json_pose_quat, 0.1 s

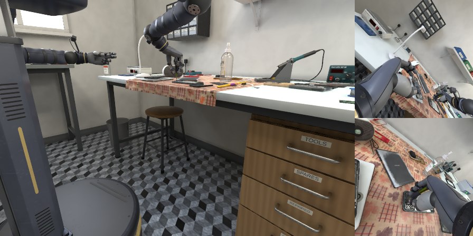R 554 -157 816, 13 -6 -99, 84 -53 15, 2, tips 15 39 124, 25 57 125, 6 55 124, -10 42 56, -22 42 51. L 470 230 905, 29 -96 0, -96 -29 0, 35, tips 15 -22 124, 24 -72 125, 6 -72 125, -10 -40 66, -22 -39 59. Base. Camera -283 -670 856, 82 49 -29, 52 -86 0
{"right": {"position": [0.554, -0.157, 0.816], "rotation": [0.060, 0.873, 0.481, 0.043], "gripper": 0.002, "thumb": [0.015, 0.039, 0.124], "index": [0.025, 0.057, 0.125], "middle": [0.006, 0.055, 0.124], "ring": [-0.010, 0.042, 0.056], "little": [-0.022, 0.042, 0.051]}, "left": {"position": [0.470, 0.230, 0.905], "rotation": [0.420, 0.567, -0.422, 0.569], "gripper": 0.035, "thumb": [0.015, -0.022, 0.124], "index": [0.024, -0.072, 0.125], "middle": [0.006, -0.072, 0.125], "ring": [-0.010, -0.040, 0.066], "little": [-0.022, -0.039, 0.059]}, "base": [0.000, 0.000, 0.000]}

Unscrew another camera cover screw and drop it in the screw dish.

{"right": {"position": [0.554, -0.159, 0.808], "rotation": [0.056, 0.828, 0.556, 0.042], "gripper": 0.000, "thumb": [0.017, 0.055, 0.117], "index": [0.022, 0.049, 0.122], "middle": [0.006, 0.050, 0.122], "ring": [-0.010, 0.042, 0.057], "little": [-0.021, 0.041, 0.051]}, "left": {"position": [0.471, 0.229, 0.904], "rotation": [0.420, 0.568, -0.421, 0.569], "thumb": [0.016, -0.022, 0.124], "index": [0.024, -0.071, 0.125], "little": [-0.021, -0.039, 0.059]}, "base": [0.000, 0.000, 0.001]}
